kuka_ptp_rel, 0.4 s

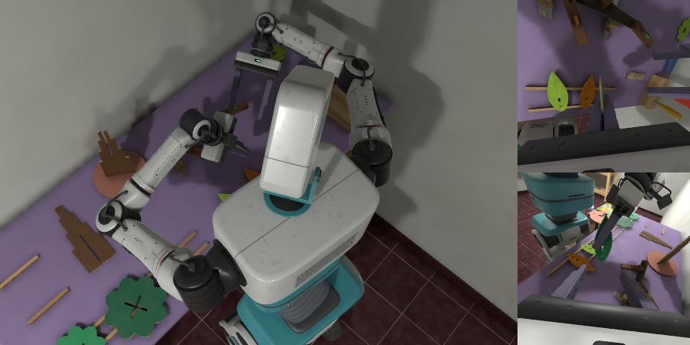R joints 76 40 -72 60 -52 104 78, 467 -181 177, -45 65 -61, 80 60 4, 80. L joints 66 14 -66 103 -100 82 -68, 372 -105 148, -10 -50 -86, 52 -76 38, 3. Torso joints 382. Base. Camera -269 353 1422, 38 -31 -87, -60 -80 2

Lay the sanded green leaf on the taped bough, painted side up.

R: PTP_REL {A1 -7.62, A2 4.37, A3 2.84, A4 13.84, A5 11.03, A6 -7.34, A7 3.22}
L: PTP_REL {A1 -0.03, A2 0.01, A3 -0.02, A4 -0.04, A5 -0.01, A6 -0.03, A7 -0.05}
L: GRIP(0.0)
